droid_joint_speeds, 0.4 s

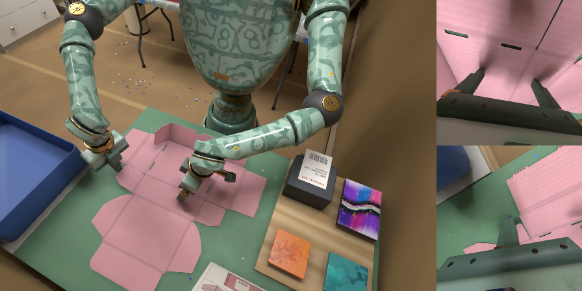R joints 86 18 -105 58 114 -82 -11, 578 -159 851, 0 -1 -100, -97 23 0, 0. L joints 66 23 -77 74 100 -80 -20, 524 64 837, 0 -34 -94, 100 1 0, 100. Torso joints 346. Base. Camera 779 269 1474, -53 -23 -81, -42 91 1

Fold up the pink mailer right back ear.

[0.12, -0.12, 0.03, 0.05, 0.09, -0.16, 0.19, 1.00, 0.00, 0.00, 0.00, -0.01, 0.00, 0.00, 0.00, 0.09, 0.000, 0.000, 0.000, 0.003]
